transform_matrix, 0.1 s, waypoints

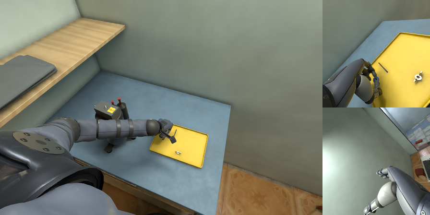R 428 -343 1634, 94 33 -6, 31 -93 -20, 96, tips 15 -12 123, 21 106 124, 4 106 125, -13 107 122, -28 104 102. L 505 239 852, 1 0 -100, -100 7 -1, 6, tips 18 -32 106, 18 -61 108, 7 -44 64, -10 -41 58, -21 -40 53. Base. Head 31 50. Camera 117 39 1599, 55 33 -76, 51 -86 0
right matrix: 0.120 0.311 0.943 0.428 -0.175 -0.928 0.329 -0.343 0.977 -0.205 -0.057 1.634; gripper: 0.096; thumb: 0.015 -0.012 0.123; index: 0.021 0.106 0.124; middle: 0.004 0.106 0.125; ring: -0.013 0.107 0.122; little: -0.028 0.104 0.102
left matrix: -0.072 -0.997 0.011 0.505 -0.997 0.072 0.004 0.239 -0.005 -0.011 -1.000 0.852; gripper: 0.006; thumb: 0.018 -0.032 0.106; index: 0.018 -0.061 0.108; middle: 0.007 -0.044 0.064; ring: -0.010 -0.041 0.058; little: -0.021 -0.040 0.053
base: 0.000 0.000 0.000
head: 0.539 0.869

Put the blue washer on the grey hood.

left matrix: -0.072 -0.997 0.003 0.503 -0.997 0.072 -0.005 0.245 0.004 -0.003 -1.000 0.872; gripper: 0.000; thumb: 0.018 -0.034 0.105; index: 0.019 -0.057 0.106; ring: -0.010 -0.040 0.058; little: -0.021 -0.041 0.052
head: 0.537 0.869
